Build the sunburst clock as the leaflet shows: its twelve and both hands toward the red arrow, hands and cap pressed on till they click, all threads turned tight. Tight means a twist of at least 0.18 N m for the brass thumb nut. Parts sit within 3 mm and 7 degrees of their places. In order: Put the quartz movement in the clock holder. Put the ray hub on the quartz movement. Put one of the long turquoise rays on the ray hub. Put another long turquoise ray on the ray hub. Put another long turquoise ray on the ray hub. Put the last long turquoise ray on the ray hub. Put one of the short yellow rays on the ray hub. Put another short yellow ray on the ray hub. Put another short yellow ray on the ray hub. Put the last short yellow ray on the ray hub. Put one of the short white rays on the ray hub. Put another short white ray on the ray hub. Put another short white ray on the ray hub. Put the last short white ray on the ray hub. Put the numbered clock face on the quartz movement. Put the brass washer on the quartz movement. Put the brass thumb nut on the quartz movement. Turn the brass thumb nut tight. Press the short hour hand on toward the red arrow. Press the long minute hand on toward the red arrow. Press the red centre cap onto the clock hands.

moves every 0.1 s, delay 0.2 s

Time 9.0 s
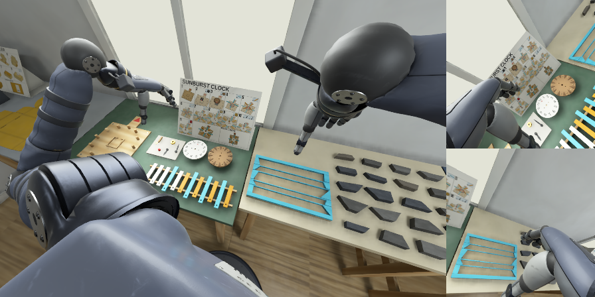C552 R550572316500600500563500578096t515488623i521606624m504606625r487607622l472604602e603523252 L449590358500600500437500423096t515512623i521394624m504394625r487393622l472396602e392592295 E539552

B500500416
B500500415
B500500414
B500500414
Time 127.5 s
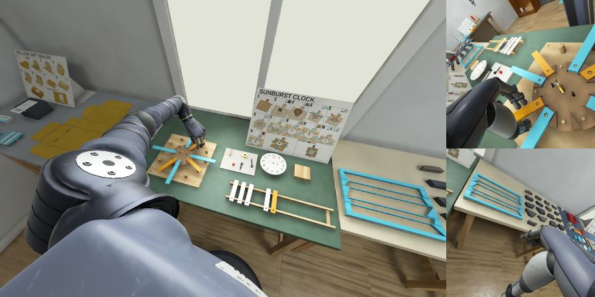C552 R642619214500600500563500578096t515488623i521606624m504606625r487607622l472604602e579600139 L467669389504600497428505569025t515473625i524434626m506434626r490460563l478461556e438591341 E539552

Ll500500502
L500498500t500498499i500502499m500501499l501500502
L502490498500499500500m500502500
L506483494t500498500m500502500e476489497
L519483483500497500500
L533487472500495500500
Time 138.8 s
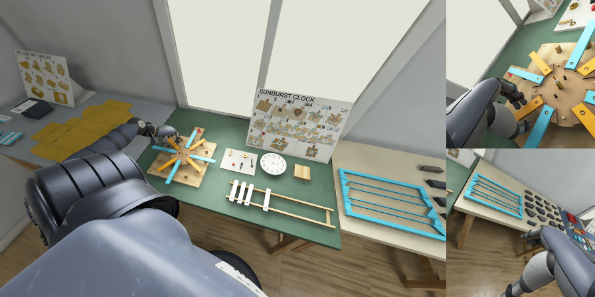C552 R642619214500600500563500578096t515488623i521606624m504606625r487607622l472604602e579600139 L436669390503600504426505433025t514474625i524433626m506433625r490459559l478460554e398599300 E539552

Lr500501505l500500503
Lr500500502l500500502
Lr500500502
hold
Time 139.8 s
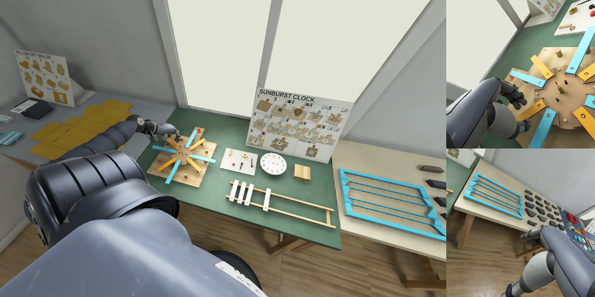C552 R642619214500600500563500578096t515488623i521606624m504606625r487607622l472604602e580600139 L437664389503600503425505434024t515473625i524433626m506434625r490460566l479461559e396596300 E539552

L552482467500514500500
L554488465499515500500
L554491465499514500500e502494511
L554494465499514499500
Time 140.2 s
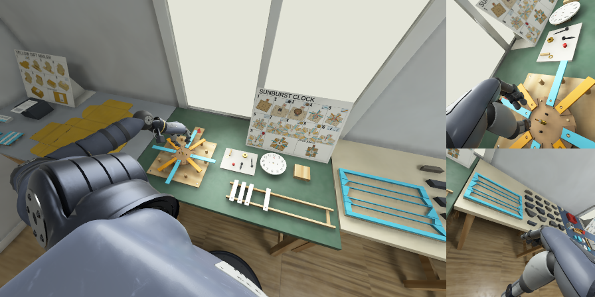C552 R642619214500600500563500578096t515488623i521606624m504606625r487607622l472604602e580600139 L456654377503600503415505448024t515473625i524433626m506434625r490460566l479461560e392591299 E539552

L554495465500515499500
L555496464500515499500
L555497464500515500500
L555499465499514500500
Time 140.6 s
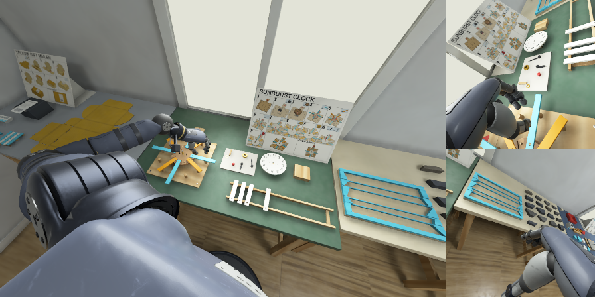C552 R642619214500600500563500578096t515488623i521606624m504606625r487607622l472604602e580600139 L479651362504600502406504467024t515473625i524433626m506434625r490460566l479461560e394590304 E539552

L555501465499514499500e531531513
L555502464499515499500e536537509
L555503464500515499500e541537508
L555504465500515499500e545535507
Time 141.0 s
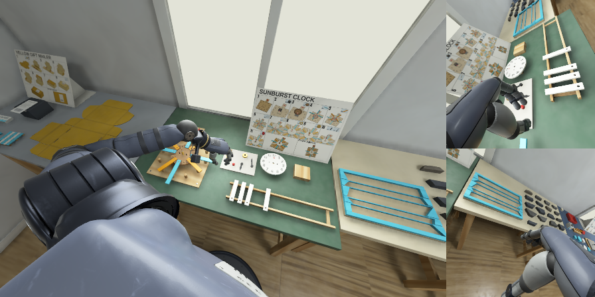C552 R642619214500600500563500578096t515488623i521606624m504606625r487607622l472604602e579600139 L502651347503600500401503487024t515473625i524433626m506434625r490460566l479461560e404598312 E539552

L554506465500514499500
L554509465500514499500
L553513465500514499500
L547518469500513499500
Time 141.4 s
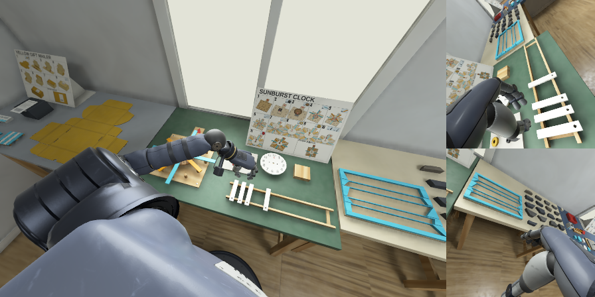C552 R642619214500600500563500578096t515488623i521606624m504606625r487607622l472604602e580600139 L525652332504600500401504509024t515473625i524433626m506434625r490460566l479461560e423613315 E539552

L539522474500510499500
L524523484500506499500
L509521494
L501513499
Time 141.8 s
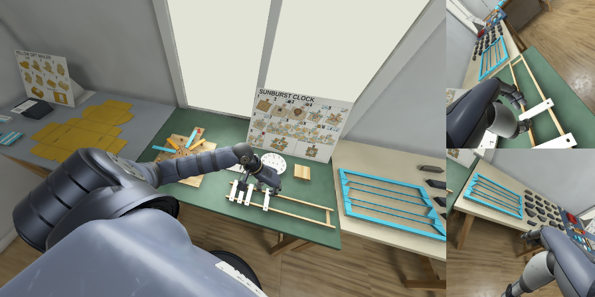C552 R641619214500600500563500578096t515488623i521606624m504606625r487607622l472604602e579600139 L545660318504600499404505527024t515473625i524433626m506434625r490460566l479461560e443622315 E539552

hold
hold
hold
hold
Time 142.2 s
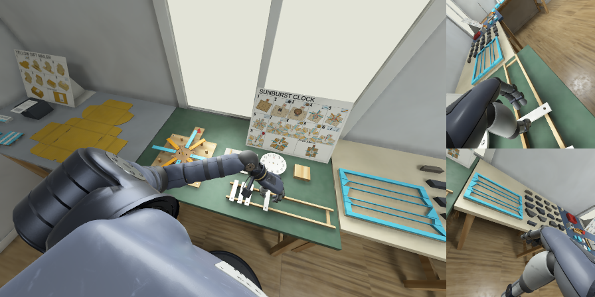C552 R642619214500600500563500578096t515488623i521606624m504606625r487607622l472604602e580600139 L548666317505600499405505529024t515473625i524433626m506434625r490460566l479461560e446624313 E539552

hold
L499509501500501500500
L498517501
L499519500
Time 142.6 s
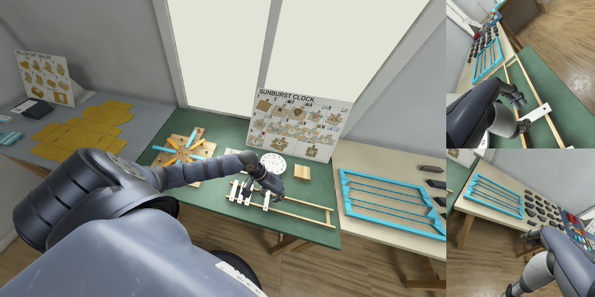C552 R642619214500600500563500578096t515488623i521606624m504606625r487607622l472604602e579600139 L548666317505600499405505529024t515473625i524433626m506434625r490460566l479461560e445623313 E539552

L500514499
L499508499500501500500
hold
L500500501
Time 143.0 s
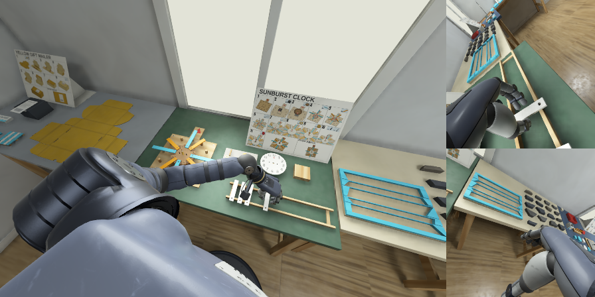C552 R642619214500600500563500578096t515488623i521606624m504606625r487607622l472604602e579600139 L547672317505600499405505530024t515473625i524433626m506434625r490460566l479461560e446624312 E539552

hold
Lt500494499i500505500m500504500
Lt500493499m500505500
Li500506500m500505500
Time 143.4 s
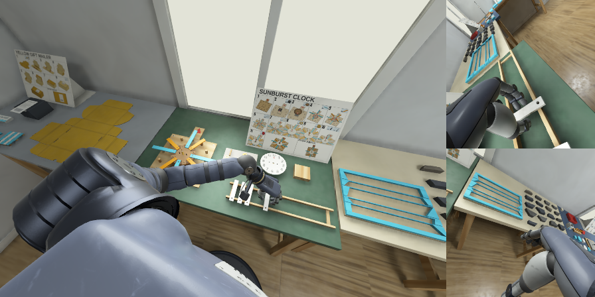C552 R642619214500600500563500578096t515488623i521606624m504606625r487607622l472604602e580600139 L547673317505600499405505531024t515473625i524433626m506434625r490460566l479461560e446624312 E539552

Lt500498500i500506500m500505500
Lt501498499i500502499m500501499
Lt501493498i499503499m500502499r500500498l500499498
Lt501490497m500502498r500500497l501500497
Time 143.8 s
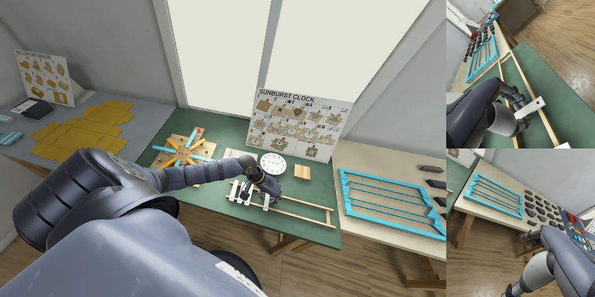C552 R642619214500600500563500578096t515488623i521606624m504606625r487607622l472604602e580600139 L547673317505600499405505531015t515469625i524438626m506438626r490460566l479461560e446624312 E539552

Li499504499m500504499
Lr500500497l501500497
Lr500500497
Lm500504498l500500498
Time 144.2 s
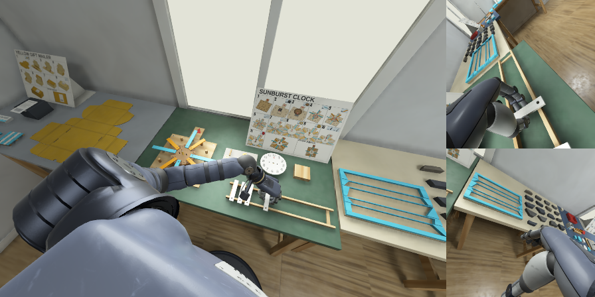C552 R642619214500600500563500578096t515488623i521606624m504606625r487607622l472604602e579600139 L547673317505600499405505531014t515467624i524438626m506438625r490460563l479461557e446624312 E539552

L500498500500499500500r500500497l500500498
L498489500500498500500
L494480502499494500500r500499497l500499498
L482478507499480501500e479501488
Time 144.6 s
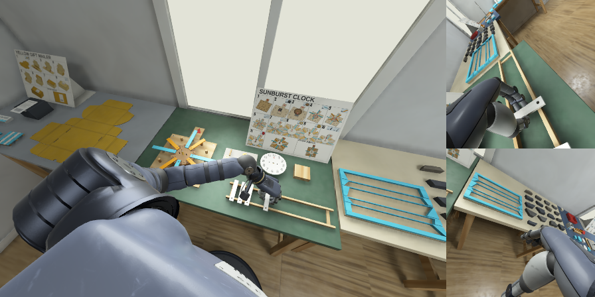C552 R642619214500600500563500578096t515488623i521606624m504606625r487607622l472604602e579600139 L547673317505600499405505530014t515467624i524438626m506438625r490460560l479461554e446624312 E539552

L470482512498465502500e468505473
L462487514498457502500r500499498l500499499e465507462
L460491515499455502500e472509455
L460493516499454502500e481510450
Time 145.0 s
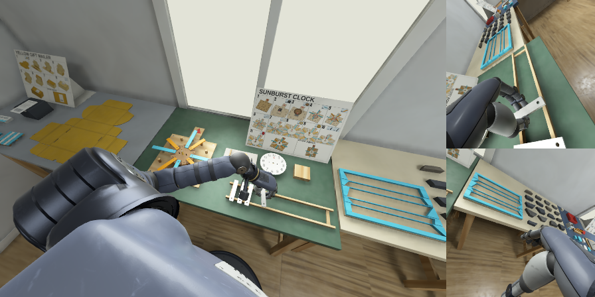C552 R641619214500600500563500578096t515488623i521606624m504606625r487607622l472604602e579600139 L540665319504600498400504503014t515467624i524438626m506438625r490459558l479460552e437625307 E539552

L461495516499454503500r499499499l500499499
L461496516499454503500
L460497516500453503500
L460497516500453503500
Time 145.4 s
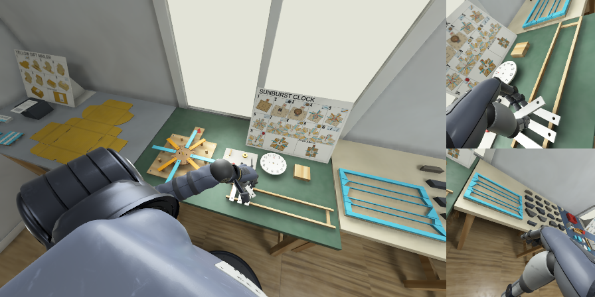C552 R642619214500600500563500578096t515488623i521606624m504606625r487607622l472604602e580600139 L524661326503600498419501441014t515467624i524438626m506438625r490458556l478459551e428628287 E539552

L460498515500454503500e522508464
L460499515499454503500e517506483
L460499516500454503500e512504501
L461499517500454503500e513504508
